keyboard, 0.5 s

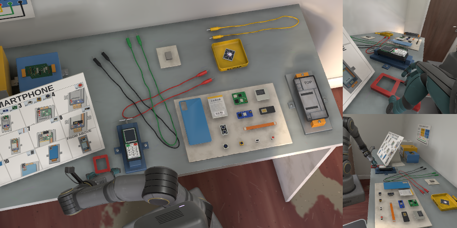R -123 1737 604, -13 80 59, 97 0 23, 34, tips 13 7 93, 13 72 94, 5 36 62. Camera 1753, 5 90 42, 100 -6 0

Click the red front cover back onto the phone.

> a1 f5 w2 x5 thumb 0 6 -2 index 0 -5 -2
